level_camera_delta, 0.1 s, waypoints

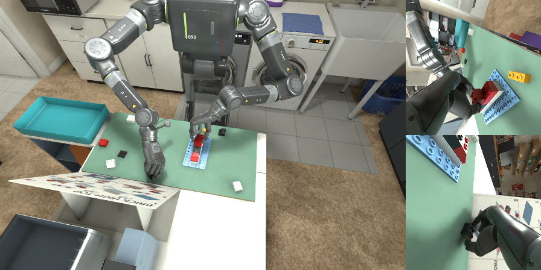R -219 745 349, -43 81 -40, 69 0 -72, 22, tips 15 21 124, 15 73 125, 6 44 74, -10 40 66, -21 39 59. L -29 701 476, -14 81 -57, 98 2 -20, 15, tips 15 -26 124, 15 -67 125, 6 -45 62, -10 -43 56, -22 -41 51. Base. Camera 781, -1 81 58, 100 1 0

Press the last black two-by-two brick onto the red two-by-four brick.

R500505500500499500505t500496500i500503501m500500501r500500501l500500501 L499502500500500499485t501485496i502515496m500501501r500500500l500500500 B500500500
